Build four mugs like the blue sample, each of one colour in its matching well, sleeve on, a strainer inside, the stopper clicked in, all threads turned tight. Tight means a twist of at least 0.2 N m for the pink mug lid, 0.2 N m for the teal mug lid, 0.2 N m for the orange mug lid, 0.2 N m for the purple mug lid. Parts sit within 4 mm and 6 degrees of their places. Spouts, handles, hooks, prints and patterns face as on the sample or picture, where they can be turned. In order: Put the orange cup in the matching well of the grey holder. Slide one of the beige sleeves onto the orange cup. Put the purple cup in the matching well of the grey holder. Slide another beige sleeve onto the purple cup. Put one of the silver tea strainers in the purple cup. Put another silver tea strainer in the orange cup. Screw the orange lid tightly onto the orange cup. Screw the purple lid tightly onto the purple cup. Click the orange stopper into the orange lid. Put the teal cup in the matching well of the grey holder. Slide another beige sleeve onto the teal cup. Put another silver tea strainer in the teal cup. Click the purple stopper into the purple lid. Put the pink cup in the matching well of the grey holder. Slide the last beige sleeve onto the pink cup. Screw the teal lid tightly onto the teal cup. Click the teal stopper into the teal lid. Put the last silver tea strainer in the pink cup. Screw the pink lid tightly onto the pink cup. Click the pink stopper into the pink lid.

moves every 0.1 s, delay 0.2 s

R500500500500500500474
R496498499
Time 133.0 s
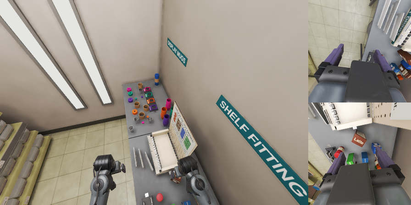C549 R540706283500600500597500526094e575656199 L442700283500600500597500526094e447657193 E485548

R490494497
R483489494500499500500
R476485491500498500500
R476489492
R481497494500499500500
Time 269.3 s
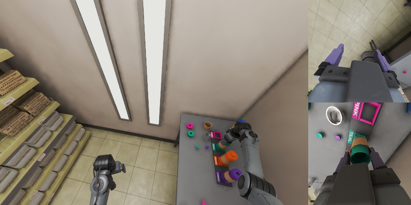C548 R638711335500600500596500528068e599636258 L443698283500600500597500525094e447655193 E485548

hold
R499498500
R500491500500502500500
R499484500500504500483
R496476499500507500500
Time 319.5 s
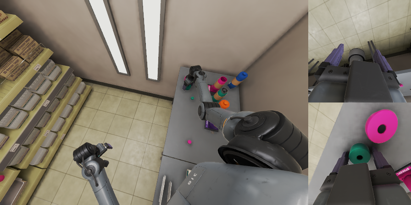C565 R572718389500600500584500555074e569639302 L419695253500600500570500571094e469651178 E454565

hold
hold
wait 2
R500498500 L500498500
R500492500e500492500 L500492500e500492500
R500484500e500483500 L500484500e500483500
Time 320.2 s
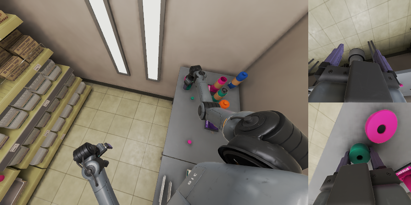C565 R572718389500600500584500555058e569639302 L419695253500600500570500571094e469651178 E454565

R500477501e500479500 L500477501e500479500
R500475500e499480499 L500475500e500480500
R500476499e499481499 L500476500e500480500
R500479499e500480500 L500479500e500480500
R500481500e500479501 L500482500e500480500
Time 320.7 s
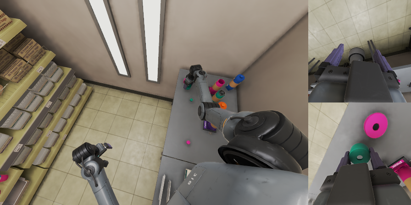C566 R573721388500600500583500556058e571646300 L422698250500600500569500572094e472658176 E454565

R500482501e500479501 L500483500e500479500
R500486501e501478502 L500487500e501480499
L500493500
hold
hold
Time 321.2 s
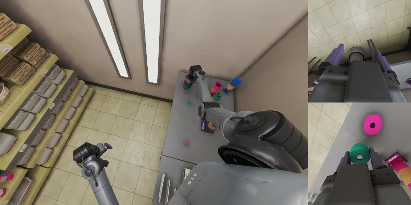C566 R574719389500600500583500556058e572642302 L423696251500600500569500572094e474653177 E454565

hold
R500499500 L500500500
R500498499500499500505 L500500500
R502493498500495500500
R505486497500489500500
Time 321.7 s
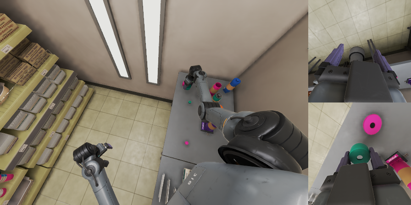C565 R570713388500600500584500555058e567634301 L418690252500600500570500571094e467646177 E454565

R515478491500480500500
R525473485500472500500
R534473479499467500500
R538474476499465500500
R540474475499465500500
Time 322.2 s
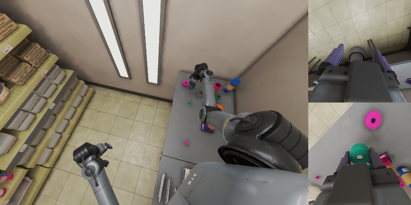C565 R578702383500600501559500581058e569637296 L418690252500600500570500572094e467646177 E454565

R540474475499465500500
R540473475500464500500
R540475475500464500500
R541481473499464500500e494495509
R542487474499465500500e501497504
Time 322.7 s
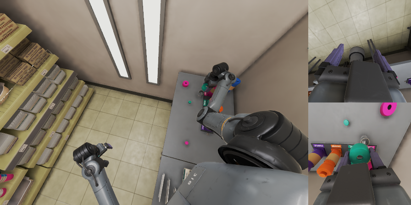C565 R600687369500600501496499600058e567639293 L418690252500600500570500571094e467646177 E454565

R540495475499466500500e508500499
R534503479500469500500e512502495
R522507486500477500500
R511508493500486499500
R504505498500493499500
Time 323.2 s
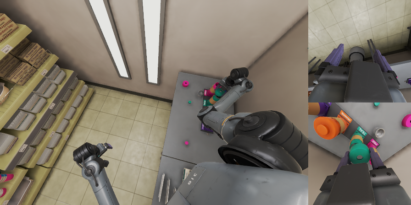C565 R621684356499600500439500579058e568638294 L418690252500600500570500571094e467646177 E454565

R501502499500498500500
hold
hold
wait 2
R500505501
R500510501
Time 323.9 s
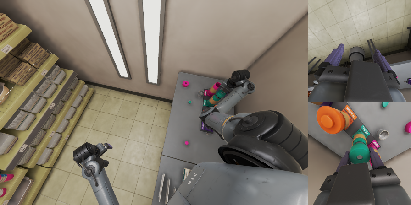C565 R623686355500600500432500573058e570638293 L418690252500600500570500571094e467646177 E454565

R501512500
R500512499
R500510500
R500508500
R500505500
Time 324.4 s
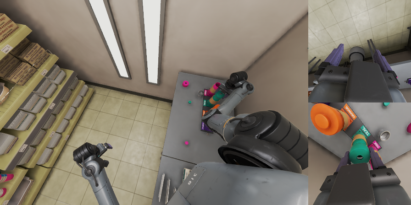C565 R623691355500600499432500573058e574639290 L418690252500600500570500572094e467646177 E454565

R500504500
hold
hold
hold
hold
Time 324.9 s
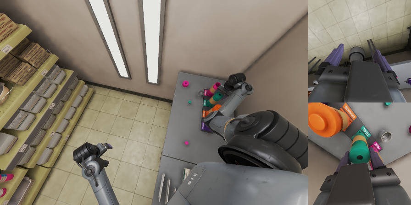C565 R623694355500600500432500573058e576640288 L418690252500600500570500572094e467646177 E454565

R500502500
R500503500500503500500
R500502500500522500500
R500501500501542500500
R500501499500550500500
R500501500500551500500
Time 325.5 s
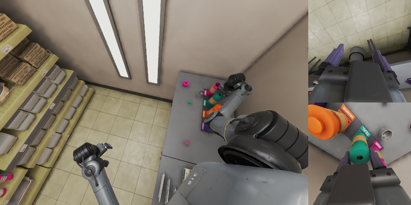C565 R623695355500600500442500582058e576640287 L418690252500600500570500571094e467646177 E454565

R500501500500552500500
R500501499500552500500
R500501499500552500500
R500501500500552500500
R499501500500551500500
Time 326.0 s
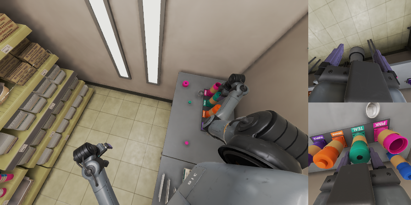C565 R623695354500600500536500593058e574642282 L418690252500600500570500571094e467646177 E454565

R499501500500551500500
R500501500500552500500
R500501500500552500500
R500501500500552500500
R500501500500551500500
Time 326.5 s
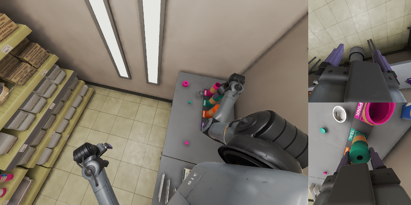C565 R623695354500600500598500522058e573643279 L418690252500600500570500572094e467646177 E454565

R500501500500551500500
R500501500500552500500
R500501500500552500500
R500501500500551500500
R500501500500551500500
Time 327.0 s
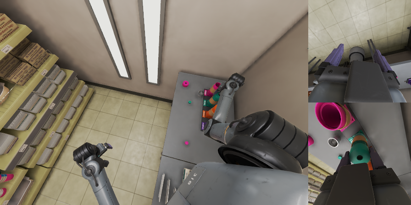C565 R622695354500600500571500430058e575643278 L418690252500600500570500572094e467646177 E454565

R500501500500551500500
R500501501500552500500
R500501501500552500500
R500501500500551500500
R500501500500552500500
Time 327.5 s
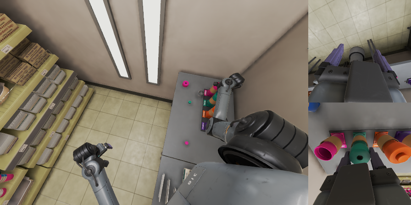C565 R622695355500600500481500402058e577642281 L418690252500600500570500571094e467646177 E454565

R500501500500552500500
R500501500500552500500
R500501500500551500500e502497507
R501501500500551500500e500499502
R501501500500551500500e498500500
